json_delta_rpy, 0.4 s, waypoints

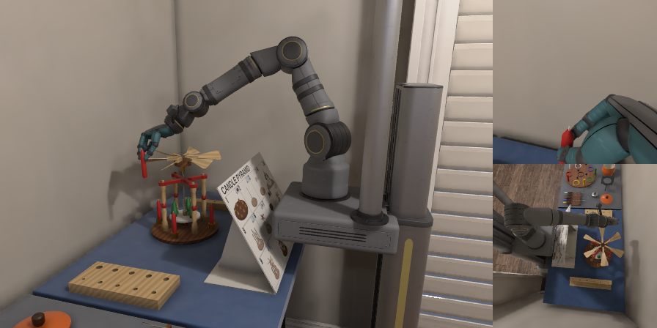R 572 128 296, 12 57 -81, 98 -21 0, 3, tips 13 28 105, 13 50 106, 6 38 53. Base. Camera -5 1032 537, 27 -93 -25, -96 -28 0

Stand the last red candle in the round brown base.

{"arm": {"position": {"x": -25.8, "y": -139.5, "z": 74.4}, "rotation": {"roll": -0.9, "pitch": 0.5, "yaw": 8.6}, "grip": 0.00, "thumb": {"thumb_x": 0.9, "thumb_y": 10.0, "thumb_z": -2.8}, "index": {"index_x": 2.0, "index_y": -9.3, "index_z": -3.4}, "middle": {"middle_x": 0.0, "middle_y": 0.0, "middle_z": -0.1}}, "base": {"forward": 0.1, "left": -0.1, "turn_left": 0.0}}
